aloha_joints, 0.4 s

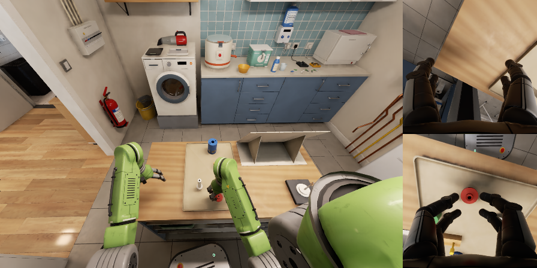R joints -4 -42 56 94 128 138 40, 345 -179 916, 0 0 -100, -2 100 0, 37, tips 18 -27 146, 18 26 146, -18 26 146, -18 -26 146. L joints -7 -29 82 55 127 139 -118, 455 151 979, 0 0 -100, 31 -95 0, 126, tips 18 74 147, 18 -74 147, -18 -74 147, -18 74 147. Torso joints 802. Base. Camera 109 -21 1649, 66 -18 -73, -26 -97 0
[-0.126, -0.501, 1.428, 0.965, 2.212, 2.421, -2.053, 1.00, 0.018, 0.074, 0.147, 0.018, -0.074, 0.147, -0.018, -0.074, 0.147, -0.018, 0.074, 0.147, -0.068, -0.731, 0.975, 1.638, 2.228, 2.409, 0.706, 0.30, 0.018, -0.027, 0.146, 0.018, 0.026, 0.146, -0.018, 0.026, 0.146, -0.018, -0.026, 0.146, 0.802, 0.000, 0.000, 0.000]

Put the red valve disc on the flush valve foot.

[-0.126, -0.502, 1.429, 0.967, 2.212, 2.421, -2.053, 1.00, 0.018, 0.074, 0.147, 0.018, -0.074, 0.147, -0.018, -0.074, 0.147, -0.018, 0.074, 0.147, -0.068, -0.664, 0.816, 1.639, 2.343, 2.236, 0.823, 0.30, 0.018, -0.027, 0.146, 0.018, 0.027, 0.146, -0.018, 0.027, 0.146, -0.018, -0.027, 0.146, 0.802, 0.000, 0.000, 0.000]
